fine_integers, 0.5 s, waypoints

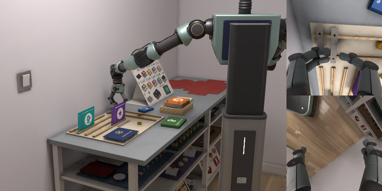R 625 -165 117, 0 -3 -100, 92 40 -1, 126, tips 0 -82 142, 12 80 144, -12 79 144. L 327 704 58, 1 0 -100, -40 -92 0, 21, tips 0 20 129, 12 -18 130, -12 -18 130. Base. Camera -1907 358 741, 96 8 -26, 8 -100 0
62499,-16544,11743,17172,26118,-437,12610,0,-8158,14192,1152,7953,14374,-1151,7938,14361,32670,70380,5796,-30755,6361,-91,2062,0,1954,12907,1151,-1805,13023,-1152,-1832,13045,0,0,0

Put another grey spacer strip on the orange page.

62519,-16548,11732,17167,26107,-437,12610,0,-8104,14259,1152,7921,14409,-1151,7894,14397,32724,70522,2106,-30772,6505,-380,2034,0,1947,12909,1151,-1788,13013,-1151,-1841,13037,-18,0,-4
